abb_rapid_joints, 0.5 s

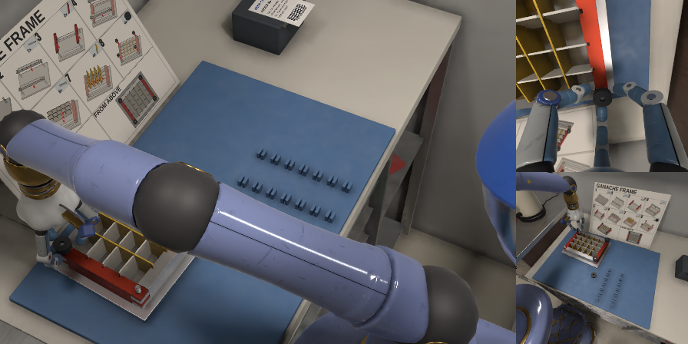R joints -27 55 -40 73 36 65 -64, 630 45 873, 0 1 -100, 67 74 1, 38, tips 0 -27 147, 23 14 147, -23 14 147. Torso joints 503. Base. Camera 6 505 1912, 31 -55 -78, -88 -48 -2
MoveAbsJ [-26.6,54.7,-40.2,72.9,36.0,64.8,-64.4], vmax, fine, tool0;
g_MoveTo 38.0;
Set_thumb [0.0,-27.1,146.6];
Set_index [23.5,13.6,146.7];
Set_middle [-23.0,13.7,147.0];
Set_torso [503.0];
Set_base [0.0,0.0,0.0];

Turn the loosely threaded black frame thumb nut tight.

MoveAbsJ [-20.2,51.7,-27.9,72.2,24.8,62.2,-124.2], vmax, fine, tool0;
g_MoveTo 37.6;
Set_thumb [0.0,-27.2,146.6];
Set_index [23.5,13.7,146.8];
Set_middle [-22.9,13.7,147.0];
Set_torso [504.0];
Set_base [0.0,-0.1,0.0];
